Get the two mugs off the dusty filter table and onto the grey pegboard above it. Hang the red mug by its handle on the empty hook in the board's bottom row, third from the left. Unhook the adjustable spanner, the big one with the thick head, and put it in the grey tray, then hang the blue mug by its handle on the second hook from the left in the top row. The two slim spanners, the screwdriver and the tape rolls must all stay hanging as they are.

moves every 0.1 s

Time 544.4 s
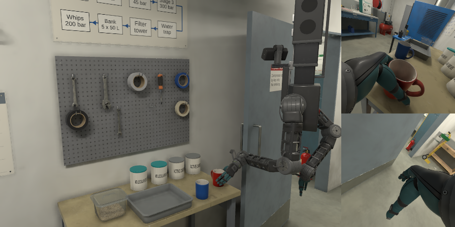C509 R730710672494600499546504589096t515488623i521606624m504606625r487607622e783604682 L578670645426564519524500597096t515512623i521394624m504394625r487393622e662626583

L496504501
hold
hold
L500500500
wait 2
Lt500489501i500511501m500512500r500512500
hold
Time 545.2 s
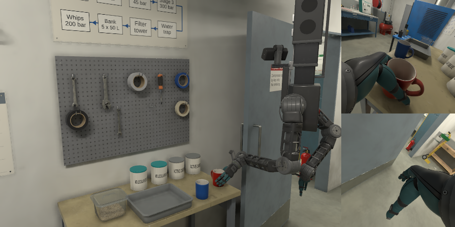C509 R730710672494600499546504589096t515488623i521606624m504606625r487607622e783604682 L577671645426564519524500597096t515510624i521397625m504396625r488396622e662626584

Lt500487501i500513501m500512500r500511500
Lt500488500i500511500m500512500r500512500
Lt500488500i500512500m500512500r500512500
Lt500499500i500498500m500499500r500505500
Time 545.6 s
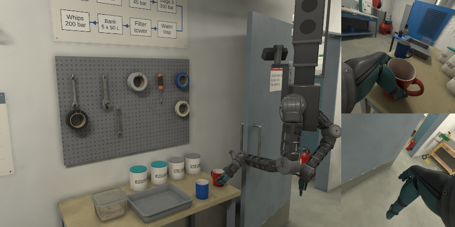C509 R730710672494600499546504589096t515488623i521606624m504606625r487607622e783604682 L577671645426564519524500597071t515497624i521412626m504410626r487412622e662626584

Lt500486500i500503500m500502499
Lt501471498i500510500m500505499r500503500
Lt502461495i499518499m500510499r500504500
Lt502464495m500511499r500505500
Lt502462493i499520498m500515498
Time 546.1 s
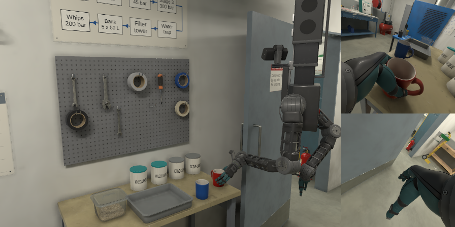C509 R730710672494600499546504589096t515488623i521606624m504606625r487607622e783604682 L577671645426564519525500597069t516494624i521412626m504409625r487411622e662626584

Lr501506500
hold
Lt501462494m501514499
hold
L500498500
L500488500
L500474500
L499458501501501500500e498499492
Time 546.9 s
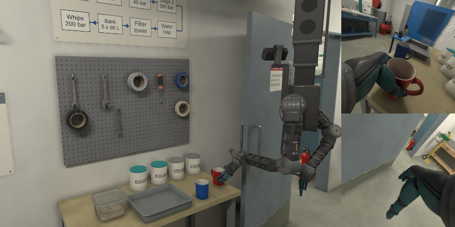C509 R730710672494600499546504589096t515488623i521606624m504606625r487607622e783604682 L577668645426564519525500597068t515494624i521413625m504410625r487411622e662626583

R500500500 L498448501502502499500e496498491
L496442503505504498500e495498492
L495441505507506497500e494498493
L493444507510509496500e492499494
